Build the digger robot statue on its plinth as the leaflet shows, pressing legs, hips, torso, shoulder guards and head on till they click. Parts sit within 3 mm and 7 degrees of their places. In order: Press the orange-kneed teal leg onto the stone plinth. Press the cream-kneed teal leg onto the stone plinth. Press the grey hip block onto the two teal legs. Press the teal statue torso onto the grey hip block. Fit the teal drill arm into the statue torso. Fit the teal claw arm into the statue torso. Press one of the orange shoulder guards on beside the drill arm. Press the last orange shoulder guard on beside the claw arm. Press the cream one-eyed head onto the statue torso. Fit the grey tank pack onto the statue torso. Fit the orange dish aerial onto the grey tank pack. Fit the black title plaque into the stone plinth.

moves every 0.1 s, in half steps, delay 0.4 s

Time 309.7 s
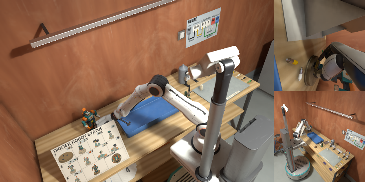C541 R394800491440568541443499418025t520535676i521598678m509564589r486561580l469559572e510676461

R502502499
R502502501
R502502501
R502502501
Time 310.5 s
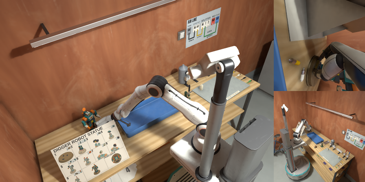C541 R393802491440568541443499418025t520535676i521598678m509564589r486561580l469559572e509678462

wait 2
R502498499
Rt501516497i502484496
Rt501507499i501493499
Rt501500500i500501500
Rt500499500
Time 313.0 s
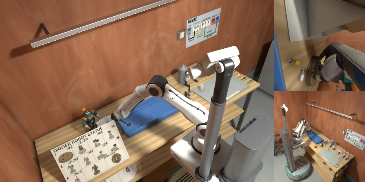C541 R394801490440568541443499418039t523524677i521608678m509562605r486557594l469556584e510677462

R530464526
R543458531
R554452537
R562448543500500500500
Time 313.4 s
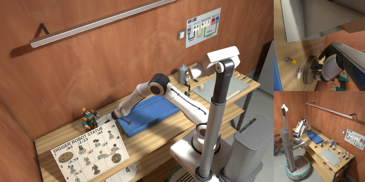C541 R396796491439568541443499418038t522525677i521608678m509562605r486557594l470555584e513673461

R571442548
R574442547
R570442546
R560450538
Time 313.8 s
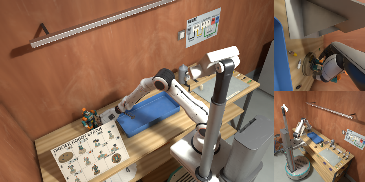C541 R404788498439568541443499418038t521525677i521608678m509562605r486557594l470555584e520666462

R547458531
R533470522
R521480514
R510490507
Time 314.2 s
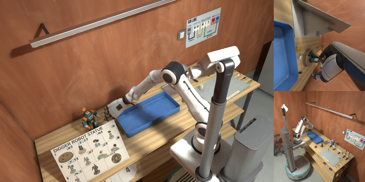C541 R419775507439568541444499417038t521525677i521608678m509562605r486557594l470555584e532657463

hold
hold
hold
hold
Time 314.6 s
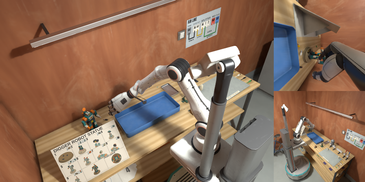C541 R427769513439568541444499417038t521525677i521608678m509562605r486557594l470555584e538654463

hold
hold
hold
hold
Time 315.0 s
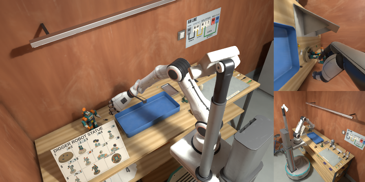C541 R427768513439568541443499418038t521525677i521608678m509562605r486557594l470555584e538654462

hold
hold
hold
hold
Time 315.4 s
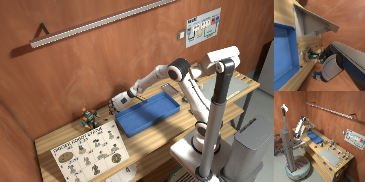C541 R427768513439568541443499418038t521525677i521608678m509562605r486557594l470555584e538653462

done
